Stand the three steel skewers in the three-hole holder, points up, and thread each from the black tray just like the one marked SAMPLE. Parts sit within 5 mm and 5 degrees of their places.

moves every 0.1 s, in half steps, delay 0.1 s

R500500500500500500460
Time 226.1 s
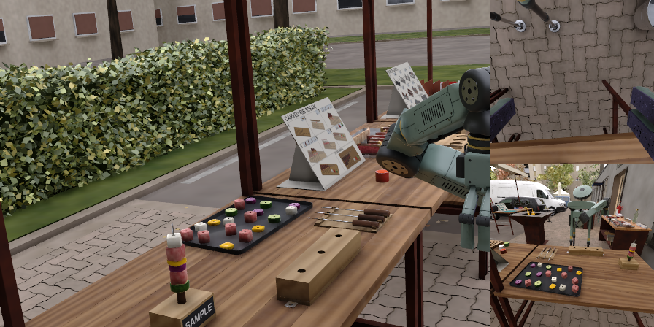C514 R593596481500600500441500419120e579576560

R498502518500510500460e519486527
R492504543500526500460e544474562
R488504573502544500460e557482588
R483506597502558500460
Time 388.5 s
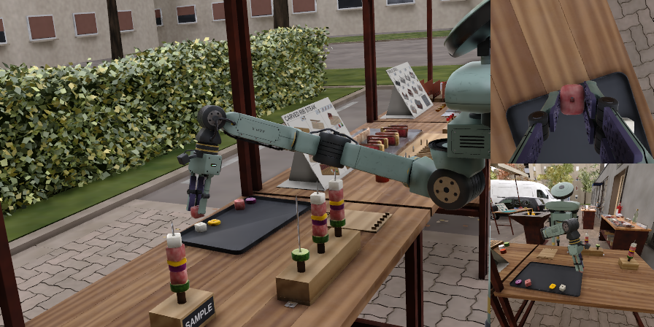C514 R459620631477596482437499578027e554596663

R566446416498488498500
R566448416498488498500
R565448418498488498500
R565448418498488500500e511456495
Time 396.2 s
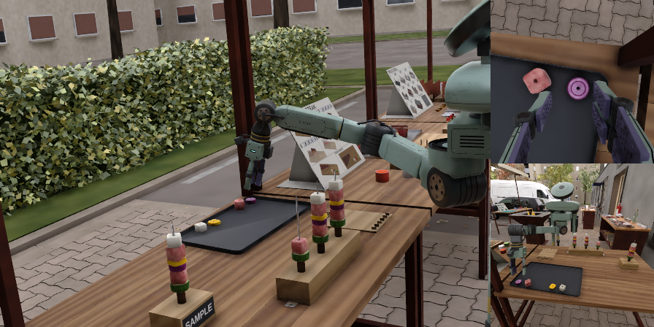C514 R492633721474596511543501590049e591599691

hold
hold
hold
R500518500
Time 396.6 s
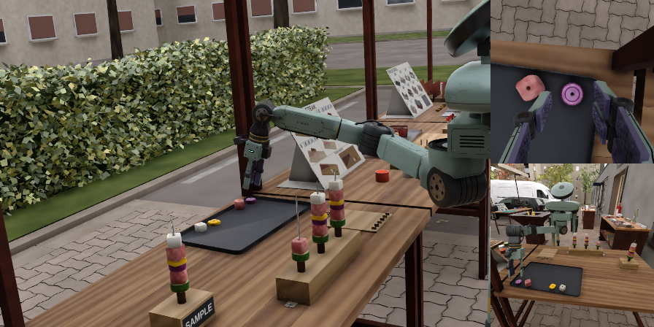C514 R491633722474596512543500590049e590599690

R500538500
R500552500
R500548498
R500538498
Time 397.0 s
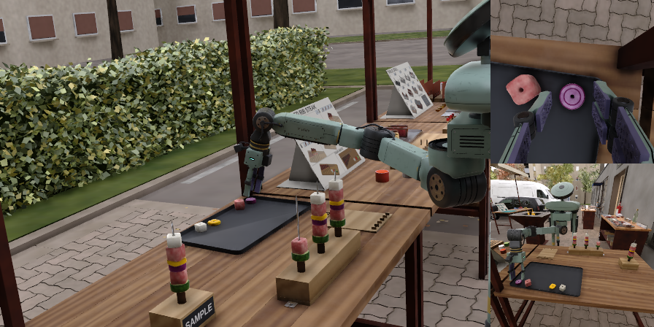C514 R491641722474596512543500590049e592603692

R500526500
R500514500
hold
hold
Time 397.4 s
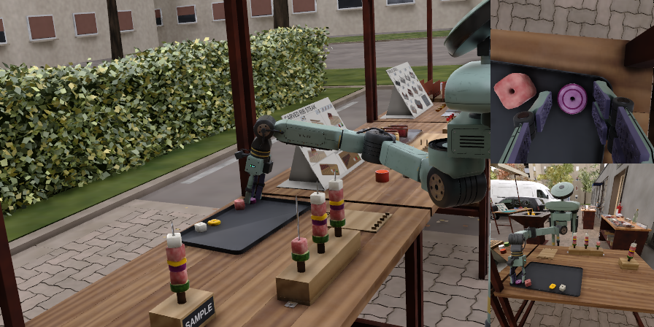C514 R491645722474596512543500590049e593605692

R500500500500502500460
R500500500500502500460
R500500500500500500460
R500500500500500500460
R500500500500500500464
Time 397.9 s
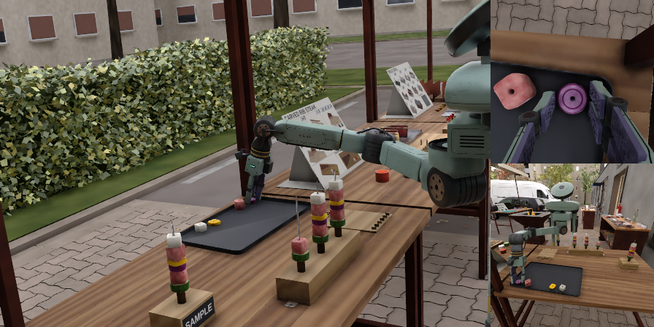C514 R491645722474596513544500590035e593605692

hold
hold
hold
hold
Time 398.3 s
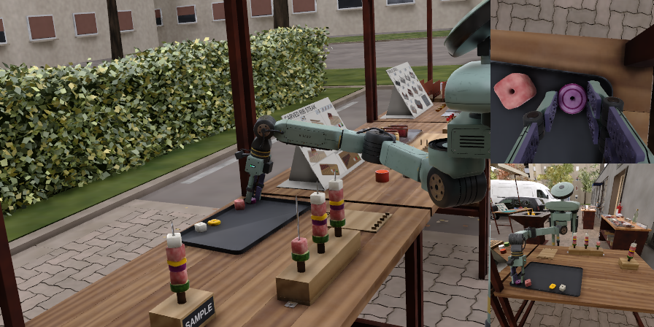C514 R491645722474596513544500590034e593605692

hold
R500474498
R501446490500498500500
R505424464500496500500
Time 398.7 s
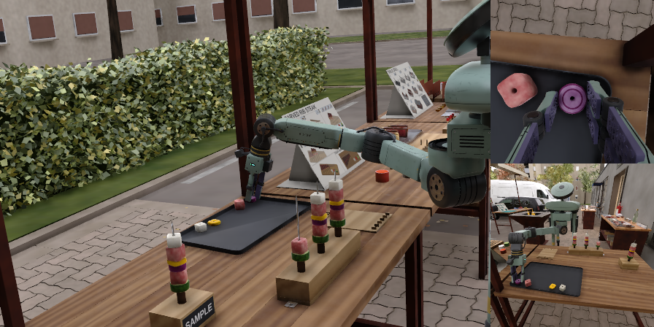C514 R491640721474596513544500590034e592603692

R510424437500494500500
R515436415500492500500e520478503
R517452399498490500500
R518464395498488500500
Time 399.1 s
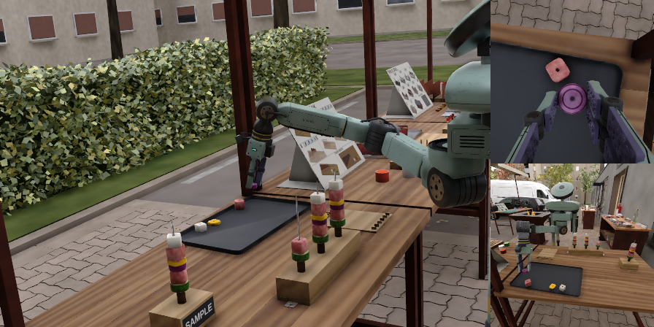C514 R494627705473596512539500592034e596597692

R516464391498488500500
R518464391498488498500
R519462389498490498500
R518464391498490498500
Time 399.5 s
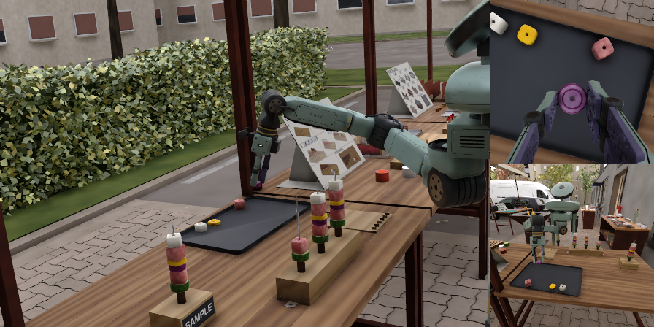C514 R497620686472596510532500595034e598594692

R518464391498488500500
R518464391498488500500
R519462389498488500500
R516464391498490500500e474476484
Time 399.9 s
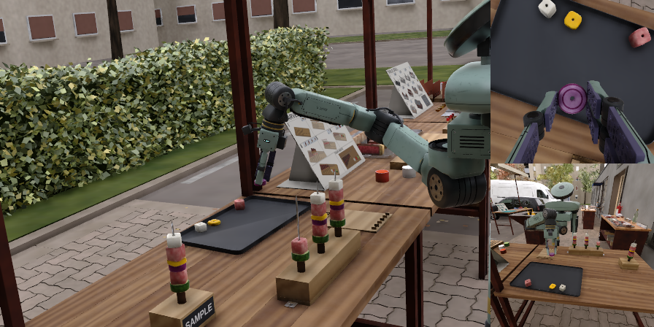C514 R501612664471596507525500597034e597589690

R516462391500490500500e468476482
R518464393500488498500
R519462389498488498500
R518464393498490500500
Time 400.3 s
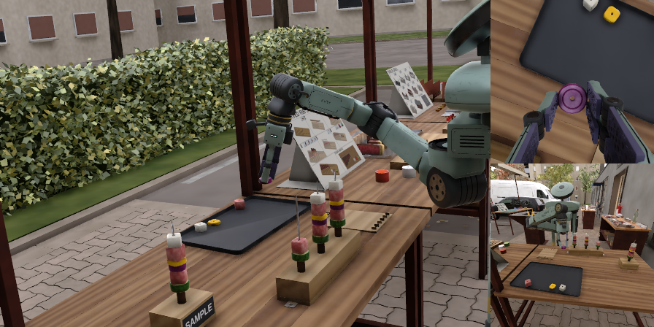C514 R505605641471596505517499599034e591584686

R518464393498488500500
R516464393500488500500
R516464393500488500500
R518464391498490500500
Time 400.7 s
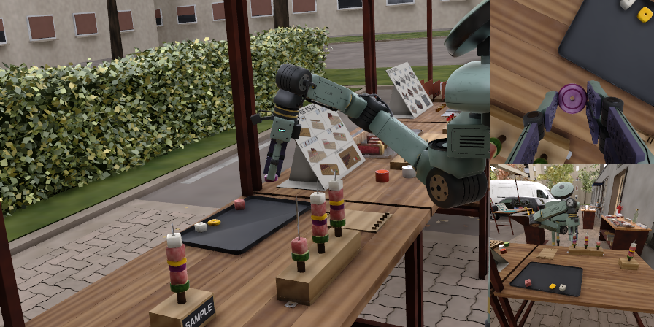C514 R509597619471596503509499600034e583576680

R518462391498490500500
R518462391498488500500
R516464393500488500500e458466440
R518466393500488500500e446482436
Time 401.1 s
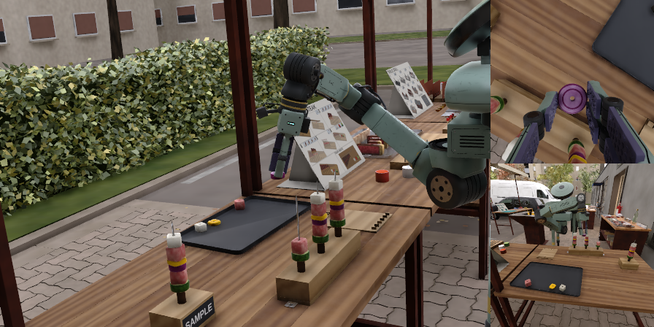C514 R513588594471596500500500600034e573565665

R518466393500490500500e438490431
R518474391498490500500e449484429
R516482391498490502500e449490425
R518494391500490502500e446502420
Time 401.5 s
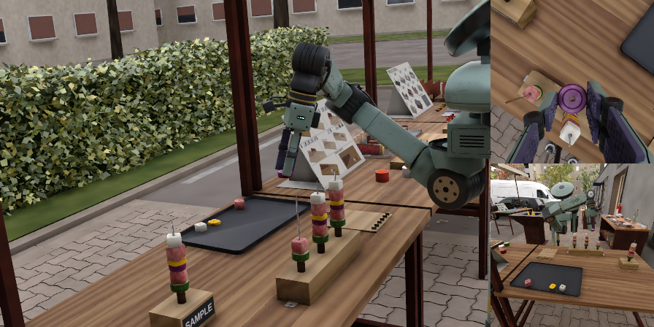C514 R517583574471596498494500600034e564563654

R515504403500492500500e455502427
R512510425500492500500
R509508451
R505506476
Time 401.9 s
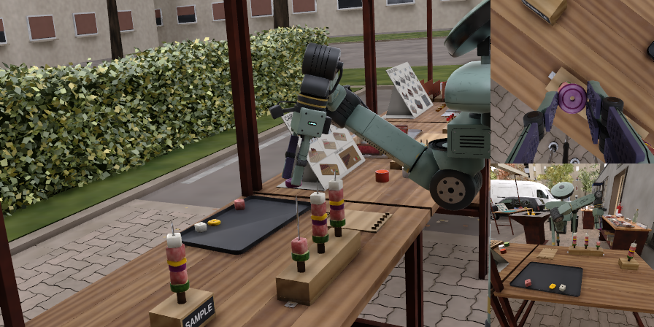C514 R520584555471596497488499599034e555562638

R501502490
hold
hold
R500512502
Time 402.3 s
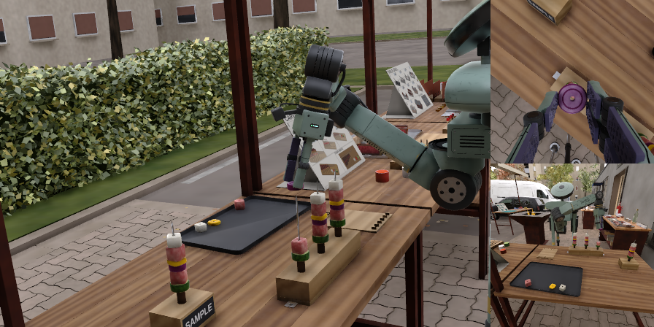C514 R520584554471596497488500599034e555561637

R502524502
R500532502
R500536500
R500558500
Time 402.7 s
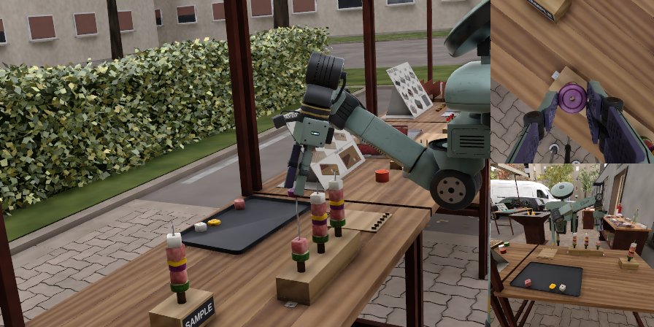C514 R520590554471596497488500599034e554564639

R500580500
R500590500e483542520
R500584500
R500566500
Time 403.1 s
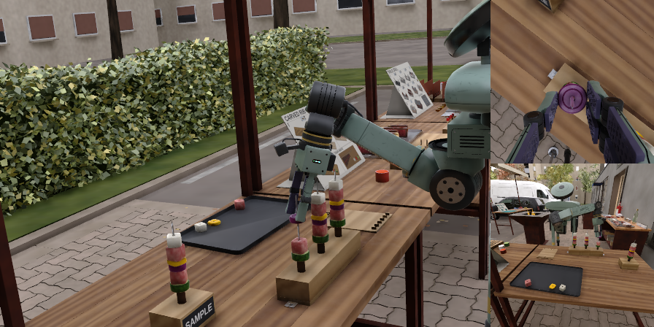C514 R520607554471596497488500599034e551571642

R500544500498500500515
R502524500498500500514
hold
hold
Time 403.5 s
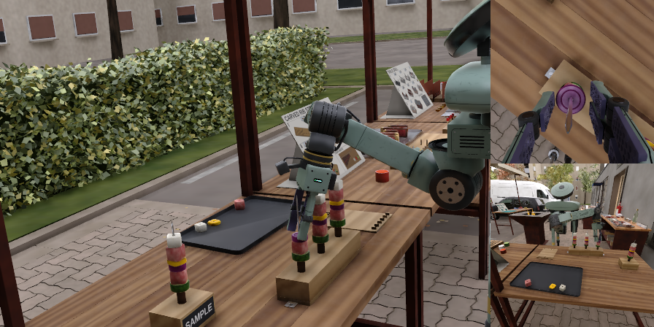C514 R520613554471596496488501599048e550574644

hold
hold
R500474500
R500444500
R500414500
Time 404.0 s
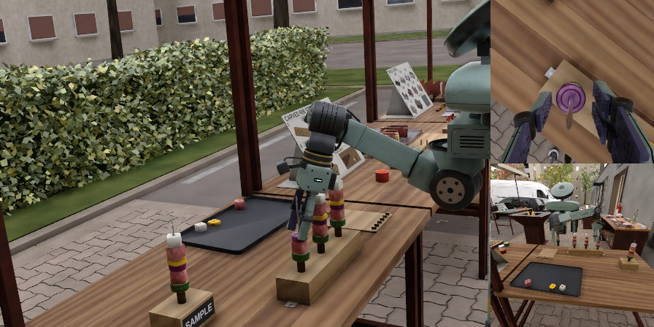C514 R520612554471596496488501599048e551573644

R498398502
R492394513500502500500e517462482
R486408532500506498497e517472494
R470440563500512498497e519488521
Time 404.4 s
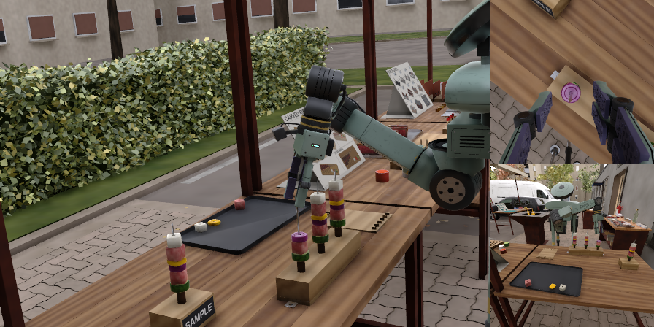C514 R520592555471596496488501599048e554565641

R458472587500516498500e521502543
R450498602500518500500e521516557
R452510605500520498500e521520557
R455518599500520498500e519522551
